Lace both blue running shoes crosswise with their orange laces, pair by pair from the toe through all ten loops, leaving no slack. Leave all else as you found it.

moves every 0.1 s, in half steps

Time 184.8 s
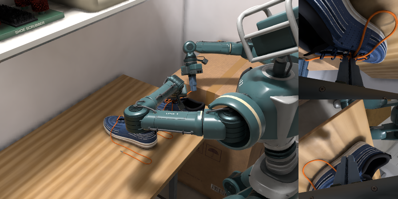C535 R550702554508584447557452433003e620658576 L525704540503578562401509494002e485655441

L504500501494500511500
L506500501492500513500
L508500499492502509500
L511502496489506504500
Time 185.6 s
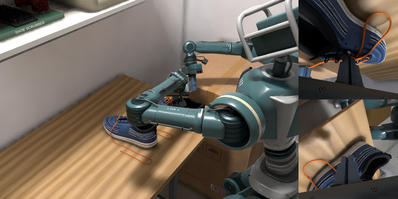C535 R549702554508584447557452433003e620658576 L527704540499585553400500498002e487652447

hold
hold
L501500496484502499500
L501498492465502500500
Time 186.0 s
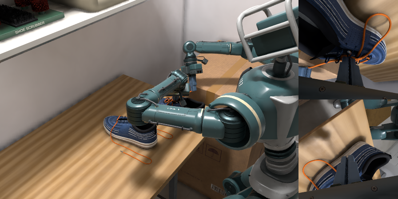C535 R549702554508584447557452433003e620658576 L527704539500587550400500499002e487651448

L502498488457502500500e521466553
Re500500500 L502500488460500499500e523470549
L502500490474500499500
hold
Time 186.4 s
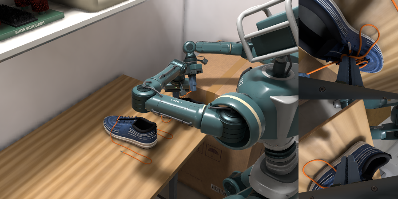C535 R549702554508584447557452433003e620658576 L528704537500597525400500500002e491645458

L500500500
hold
hold
hold
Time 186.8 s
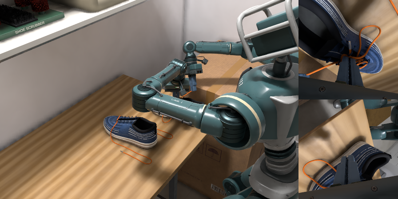C535 R549702554508584447557452433003e620658576 L528704537500597524400500500002e492645458

hold
hold
L500500500500500500510
L500500500500500500506
